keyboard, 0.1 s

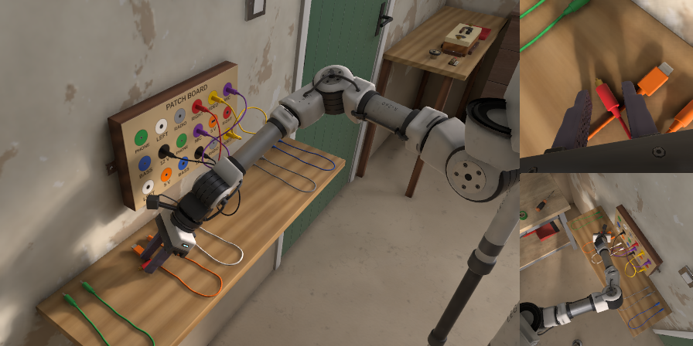R -212 751 644, -61 74 -27, -41 0 91, 32. Base. Camera 1608, 3 61 80, 100 -5 0

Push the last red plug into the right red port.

> x32
